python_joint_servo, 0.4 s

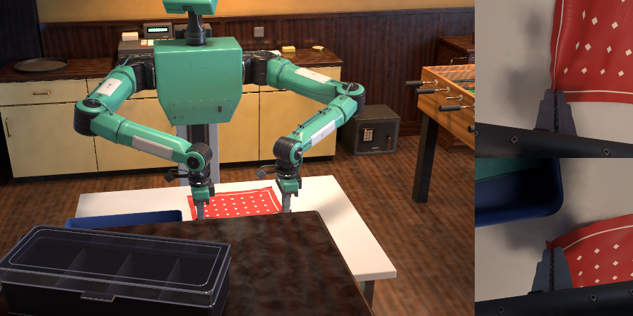R joints 88 20 -102 84 -90 78 -27, 629 -54 63, -2 0 -100, -100 -1 2, 3. L joints 84 40 -96 92 85 -80 -38, 630 218 64, -1 -1 -100, -100 0 1, 3. Torso joints 636. Base. Camera 2127 -165 954, -90 14 -42, 16 99 -1
right.servo_j([1.528, 0.355, -1.773, 1.466, -1.577, 1.357, -0.465])
right.gripper.move(0.003)
left.servo_j([1.459, 0.704, -1.669, 1.599, 1.484, -1.400, -0.660])
left.gripper.move(0.003)
torso.move(0.636)
base.move(0.000, 0.000, 0.000)

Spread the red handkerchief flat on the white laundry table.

right.servo_j([1.462, 0.277, -1.780, 1.242, -1.589, 1.314, -0.602])
right.gripper.move(0.005)
left.servo_j([1.403, 0.606, -1.672, 1.382, 1.469, -1.343, -0.773])
left.gripper.move(0.005)
